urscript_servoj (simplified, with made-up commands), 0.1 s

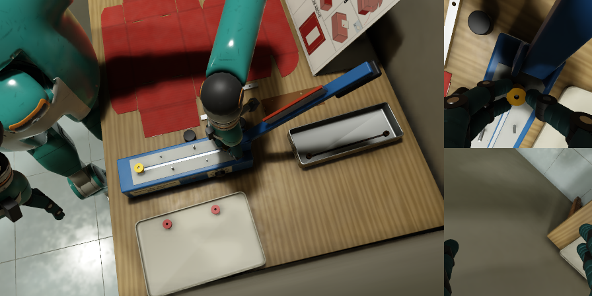R joints 121 41 -83 110 101 -107 -18, 391 -91 285, 20 -43 -88, -27 84 -48, 126, tips 0 -75 146, 12 74 147, -12 74 147. L joints 61 80 -54 116 -95 83 48, 406 315 96, 1 0 -100, 100 -3 1, 13, tips 0 16 146, 12 -14 147, -12 -14 146. Torso joints 473. Base. Camera 643 172 829, -30 17 -94, 58 81 -5
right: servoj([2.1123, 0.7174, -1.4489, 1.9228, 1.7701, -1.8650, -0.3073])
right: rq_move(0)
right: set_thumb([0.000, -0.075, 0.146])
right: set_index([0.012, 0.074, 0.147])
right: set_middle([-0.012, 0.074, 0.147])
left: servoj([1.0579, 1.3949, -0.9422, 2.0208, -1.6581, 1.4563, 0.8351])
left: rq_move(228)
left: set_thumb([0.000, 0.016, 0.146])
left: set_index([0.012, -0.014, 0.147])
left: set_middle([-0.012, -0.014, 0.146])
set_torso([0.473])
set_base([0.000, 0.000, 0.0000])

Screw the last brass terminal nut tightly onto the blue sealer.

right: servoj([2.1093, 0.7172, -1.4503, 1.9232, 1.7686, -1.8630, -0.3076])
left: servoj([1.0848, 1.3937, -0.9791, 2.0208, -1.6575, 1.4496, 0.3910])
left: rq_move(255)
left: set_thumb([0.000, 0.003, 0.141])
left: set_index([0.012, -0.006, 0.144])
left: set_middle([-0.012, -0.007, 0.144])
set_base([0.000, 0.000, 0.0002])
